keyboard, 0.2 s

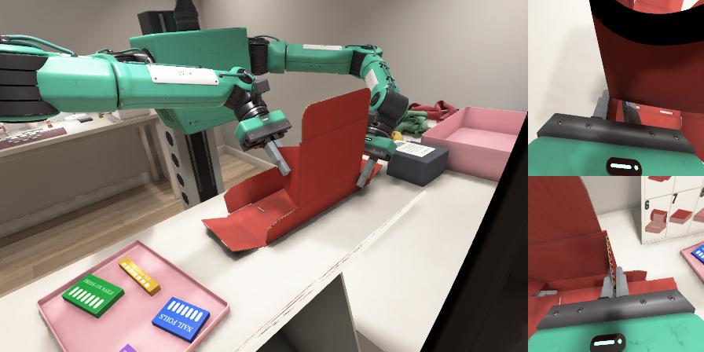R 25 247 501, 45 70 -56, -78 0 -62, 3. L 206 356 617, -47 80 -37, -63 -1 78, 25. Base. Camera 1184, -4 46 89, 100 9 0

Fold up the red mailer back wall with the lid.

L> x25
